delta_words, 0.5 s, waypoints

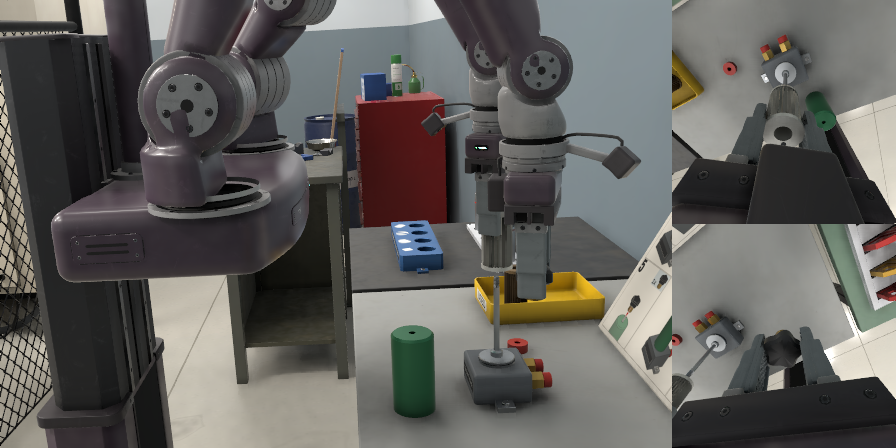R 199 262 745, 1 100 0, -36 1 -93, 37. L 203 248 948, 0 100 1, -59 1 -81, 40. Base. Camera 496, -1 24 97, 100 6 0

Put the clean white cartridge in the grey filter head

R right 0 close 10 L down 76 near 1 tipaway 0 close 9 B500500500
